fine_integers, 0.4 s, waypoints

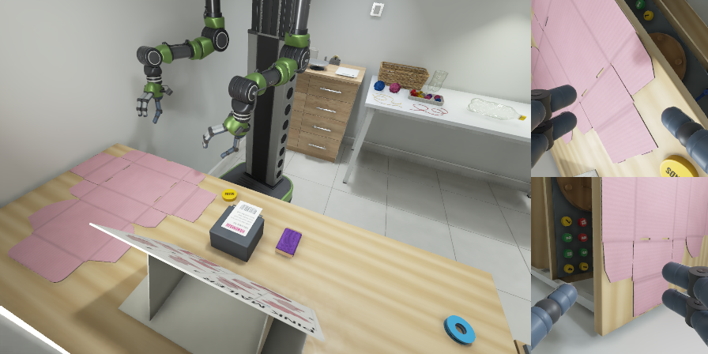R 501 -195 128, 63 32 -71, 66 25 70, 66, tips 0 -42 145, 12 41 146, -12 41 146. L 488 177 123, 56 -41 -72, -57 44 -69, 66, tips 0 42 145, 12 -41 146, -12 -41 146. Base. Camera 1002 727 619, -65 -41 -64, -58 81 7
50055,-19464,12793,14407,21684,9393,6589,0,-4216,14513,1152,4082,14638,-1151,4083,14638,48777,17707,12300,-11664,23635,-9365,6560,0,4180,14524,1151,-4090,14647,-1152,-4090,14647,0,0,0

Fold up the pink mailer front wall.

49048,-21695,11950,13525,21645,9405,6655,0,-4206,14498,1151,4119,14640,-1152,4119,14640,48779,14530,11580,-11054,23595,-10181,6596,0,4248,14510,1151,-4127,14649,-1152,-4127,14649,-1,-2,0
